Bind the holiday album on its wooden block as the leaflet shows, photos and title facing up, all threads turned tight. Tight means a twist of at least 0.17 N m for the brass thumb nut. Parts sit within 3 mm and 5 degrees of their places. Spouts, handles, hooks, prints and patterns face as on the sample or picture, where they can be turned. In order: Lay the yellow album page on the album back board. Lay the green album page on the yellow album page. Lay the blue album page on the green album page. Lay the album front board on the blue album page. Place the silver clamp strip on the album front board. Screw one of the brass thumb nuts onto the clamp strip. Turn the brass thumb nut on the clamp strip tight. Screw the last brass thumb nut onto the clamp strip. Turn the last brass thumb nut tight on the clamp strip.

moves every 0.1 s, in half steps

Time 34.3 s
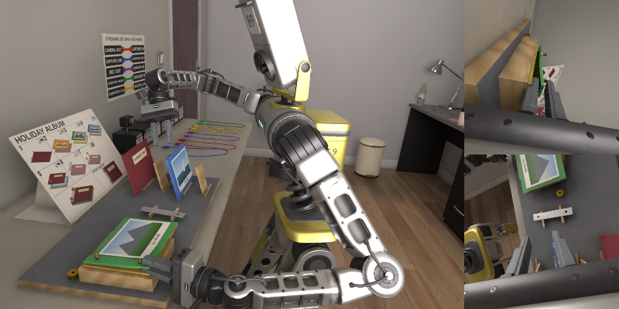C520 R450581488515587453404524514035e479542575 L457618394407498536502400500012e580610381

R501558542508498500500e516512523 L502502499
R505558524504498499500e510514515 L507502498
R509554513502498499500 L516500496
R509548505501500496500 L524500495
R506538500 L528500496
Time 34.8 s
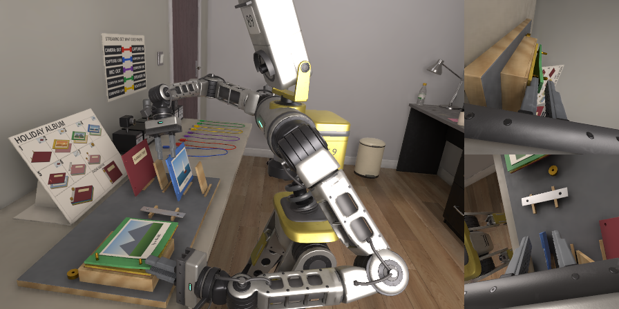C520 R452596494517588456404525513035e482546579 L460618393407499536502400500013e582609382

R507528498501500498500 L524500496
R504518499 L518500497
hold
hold
hold
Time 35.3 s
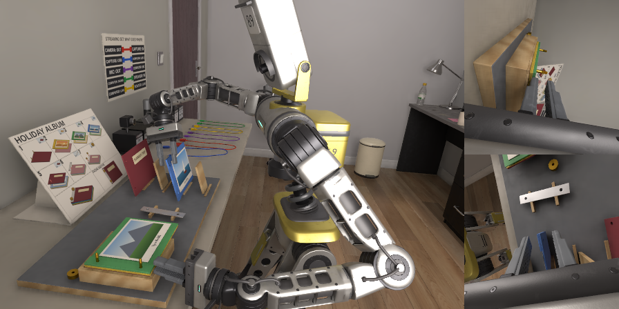C520 R453600494518588457404526513035e481548579 L464618392407499536502400500013e586607384

R501500498500500500465
hold
R500500500
hold
R500498500
R498494499
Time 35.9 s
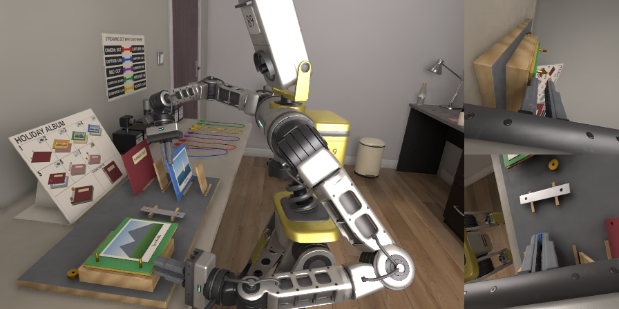C520 R453600494518588457404526514005e481548579 L464618392407499536502400500013e586607384

R497486495499500498500
R495478488
R492474471
R487472451
R485470429 L502498501
